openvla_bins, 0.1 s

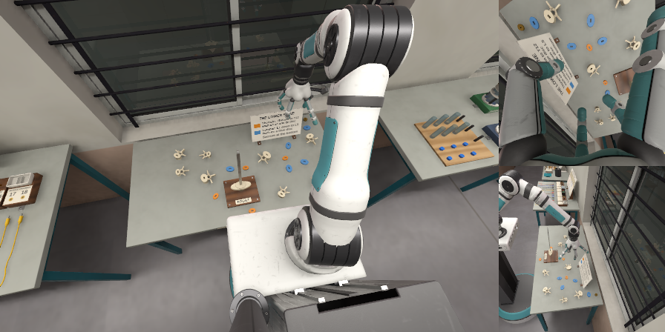R 190 -247 900, 0 48 88, -92 35 -19, 84, tips 0 -57 147, 113 -37 129, 27 38 146, -27 38 146, -113 -37 129. Base. Camera 1022, 0 -48 -88

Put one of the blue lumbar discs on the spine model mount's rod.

128 128 128 128 128 128 102 128 131 127 128 128 128 126 126 124 130 126 124 128 128 128 128 128 128
